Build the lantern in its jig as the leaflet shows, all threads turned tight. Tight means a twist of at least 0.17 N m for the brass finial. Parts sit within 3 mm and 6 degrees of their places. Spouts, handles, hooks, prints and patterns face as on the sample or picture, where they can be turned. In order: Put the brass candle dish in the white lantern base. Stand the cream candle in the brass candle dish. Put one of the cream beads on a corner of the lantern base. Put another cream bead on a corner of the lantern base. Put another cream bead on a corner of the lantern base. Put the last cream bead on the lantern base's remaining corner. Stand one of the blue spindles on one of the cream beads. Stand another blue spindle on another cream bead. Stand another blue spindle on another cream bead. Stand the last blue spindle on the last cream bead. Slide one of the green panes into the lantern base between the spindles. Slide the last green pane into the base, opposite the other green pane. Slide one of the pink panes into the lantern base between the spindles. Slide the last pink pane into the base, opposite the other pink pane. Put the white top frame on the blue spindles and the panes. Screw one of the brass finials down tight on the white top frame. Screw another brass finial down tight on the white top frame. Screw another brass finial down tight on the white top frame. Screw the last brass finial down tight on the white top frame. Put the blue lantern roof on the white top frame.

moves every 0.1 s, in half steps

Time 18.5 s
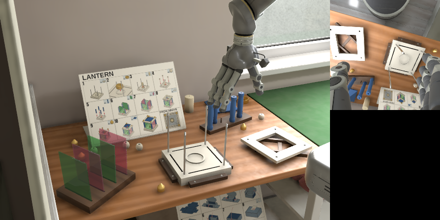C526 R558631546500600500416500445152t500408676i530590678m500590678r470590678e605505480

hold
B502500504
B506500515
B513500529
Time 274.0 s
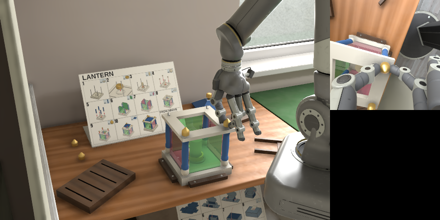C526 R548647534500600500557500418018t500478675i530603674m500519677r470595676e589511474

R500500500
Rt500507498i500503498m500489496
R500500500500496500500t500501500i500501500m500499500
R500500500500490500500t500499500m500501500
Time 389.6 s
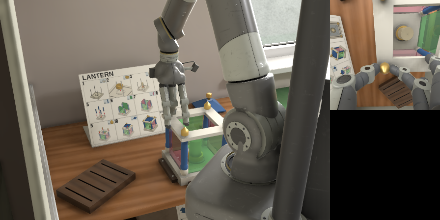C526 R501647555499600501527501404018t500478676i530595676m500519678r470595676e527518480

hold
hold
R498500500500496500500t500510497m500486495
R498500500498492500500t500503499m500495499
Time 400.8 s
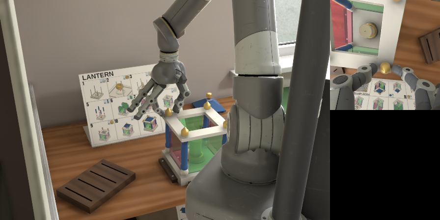C526 R501647555500600500415500448032t500471675i530624657m500526678r470624657e547519490

R502500500500400500500
R502500500500398500500
R500500500500398500500
R498500500500400500500
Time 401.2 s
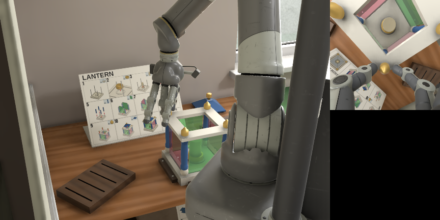C526 R501647555500600500476500403032t500471675i530624657m500526678r470624657e552520492

R500500500500400500500
R500500500500406500500
R500500500500442500500
hold
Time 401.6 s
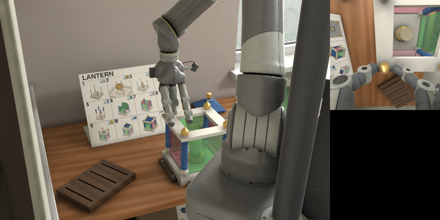C526 R501647555500600500530500405032t500471675i530624657m500526678r470624657e555521495

hold
hold
R500500500500502500500t500503500m500496500
R500500500500506500500t500504500m500495500
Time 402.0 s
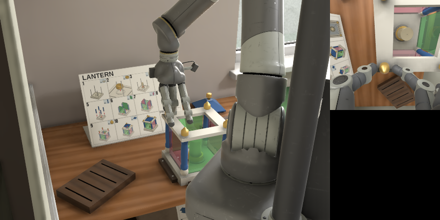C526 R501647555500600500529500404030t500472675i530624657m500525678r470624657e555521495

R500500500500514500500
R500500500500526500500t500504500m500495500
R500500498500556500500t500504500m500495500
R498498498500586500500t500504500m500495500
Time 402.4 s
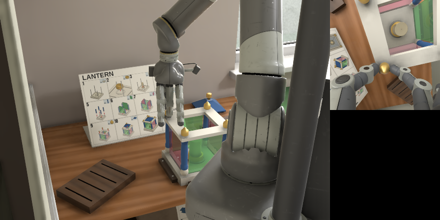C526 R501647555500600500497500400021t500476676i530624657m500520678r470624657e553521494

R498498500500600500500t500501500m500498499e484494489
R498500500500602500500t500503498i500497503m500494497r500497503
R500500500500602500500t500506498i500493506m500489496r500493506
R500500500500600500500t500506498i500493506m500488496r500493506
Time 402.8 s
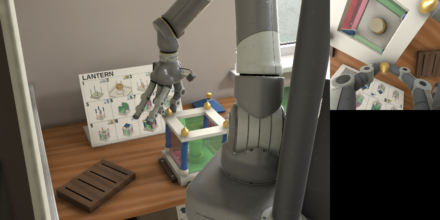C526 R501647555500600500434500425020t500476675i530622659m500520678r470622659e549519491

R500500502500600500500t500507498i500492506r500492506
R500498502500602500500i500492506r500492506
R500498502500602500500i500492506r500492506
R500500502500600500500i500492505m500488496r500492505
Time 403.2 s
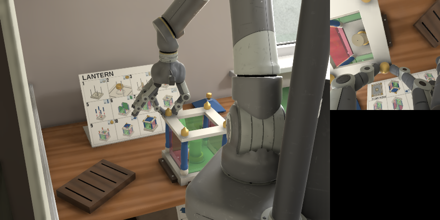C526 R501647555499600500400499502019t500477675i530612667m500519678r470612668e545518489

R502500502500600500500i500492505r500492505
R502498502500602500500i500492505r500493504e491500496
R502500502500602500500i500492505r500492504
R502500500498602500500i500492504r500493504
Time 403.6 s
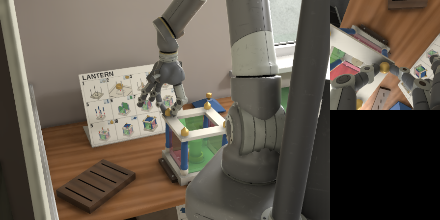C526 R501647556500600500423499564019t500477675i530603672m500519678r470604672e542518488

R502498500498600500500r500494503
R502500500500600500500r500495502
R504500499500602500500i500496501
R504498499500602500500r500497501
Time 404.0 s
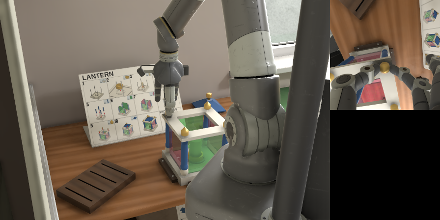C526 R501647556499600500500500600019t500477675i530596676m500519678r470596676e539518486

R504500499500602498500
R502500498500602498500
R502500498500602500500
R504500497500600500500
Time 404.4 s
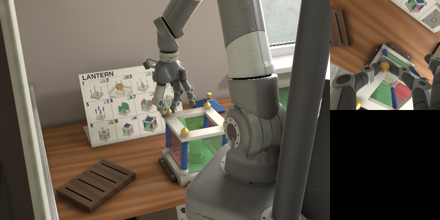C526 R501647556500600500570500571019t500477675i530594676m500519678r470595676e535518485

R504500497500600500500e495498495
R502500498500600500500
R502500498500600500500
R501500496500602500500
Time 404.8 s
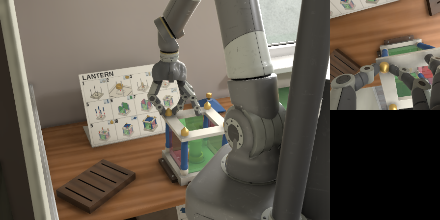C526 R501647556500600500600500502019t500477675i530594676m500518678r470595676e533518483

R499500496500602500500
R500500498498602500500
R500500498498600500500
R500500498500600498500
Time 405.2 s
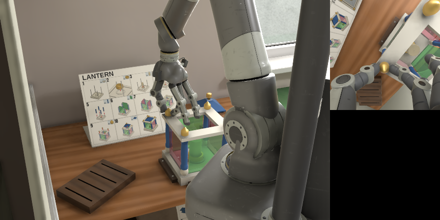C526 R501647555499600500573501432019t500477675i530594676m500518678r470595676e530518482

R500500498500602498500
R500500498500594500500e491502496
R500500500500558500500
hold
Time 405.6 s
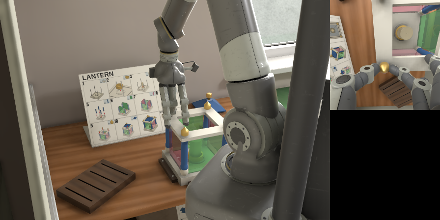C526 R501647555500600500526500403019t500477675i530594676m500518678r470595676e527518481

hold
hold
R500500500500498500500t500504499m500495498
R500500500500494500500t500501500m500499500
